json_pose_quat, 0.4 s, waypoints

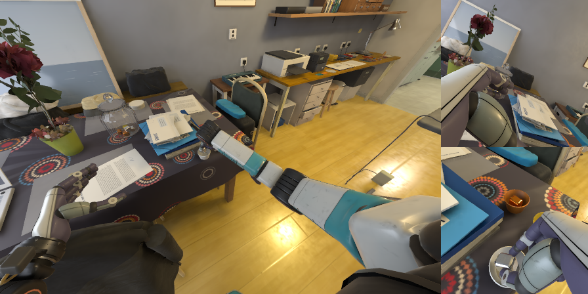R 635 -152 60, 28 39 -88, 51 -83 -21, 5, tips 15 28 122, 16 63 122, 7 32 73, -8 28 67, -17 31 59. L 418 159 252, 57 -76 -30, -82 -51 -28, 93, tips 15 10 122, 21 -103 119, 4 -105 123, -13 -106 119, -28 -102 98. Camera 121 -31 569, 67 -27 -69, -38 -93 0
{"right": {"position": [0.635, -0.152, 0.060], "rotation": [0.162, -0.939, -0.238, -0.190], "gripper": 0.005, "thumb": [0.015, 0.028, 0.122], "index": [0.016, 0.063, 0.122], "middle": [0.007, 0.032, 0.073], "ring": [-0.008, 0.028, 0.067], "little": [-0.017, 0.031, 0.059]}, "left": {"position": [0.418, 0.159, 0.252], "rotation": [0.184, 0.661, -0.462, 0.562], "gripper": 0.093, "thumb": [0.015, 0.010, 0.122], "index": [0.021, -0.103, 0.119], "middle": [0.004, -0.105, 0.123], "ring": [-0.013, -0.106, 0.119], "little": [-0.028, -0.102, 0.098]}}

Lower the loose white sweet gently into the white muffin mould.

{"right": {"position": [0.635, -0.152, 0.042], "rotation": [0.156, -0.948, -0.234, -0.147], "gripper": 0.000, "thumb": [0.016, 0.036, 0.120], "index": [0.017, 0.055, 0.120], "ring": [-0.008, 0.028, 0.065], "little": [-0.016, 0.031, 0.059]}, "left": {"position": [0.418, 0.159, 0.253]}}
